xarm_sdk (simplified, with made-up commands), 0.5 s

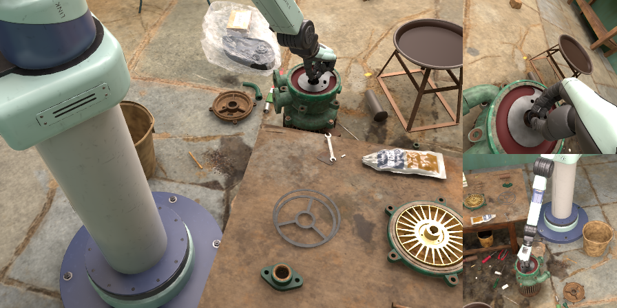R 682 75 319, -2 0 -100, 99 11 -2, 6, tips 15 38 124, 24 59 125, 6 59 125, -10 40 66, -21 39 59. Camera -54 -648 1187, 32 55 -77, 82 -57 -6
arm.set_servo_cartesian([681.7, 74.8, 318.8, -178.8, -0.1, 96.2])
arm.set_gripper_position(53)
arm.move_thumb(15.3, 37.6, 123.8)
arm.move_index(23.7, 58.5, 125.3)
arm.move_middle(6.4, 58.7, 125.4)
arm.move_ring(-9.9, 40.4, 66.0)
arm.move_little(-21.5, 38.6, 59.2)

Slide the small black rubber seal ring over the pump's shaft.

arm.set_servo_cartesian([680.3, 74.1, 321.9, -178.3, 0.1, 96.2])
arm.set_gripper_position(118)
arm.move_thumb(14.4, 37.4, 124.3)
arm.move_index(25.3, 65.2, 127.6)
arm.move_middle(7.0, 64.6, 128.5)
arm.move_ring(-10.1, 40.4, 65.5)
arm.move_little(-21.3, 39.3, 58.8)
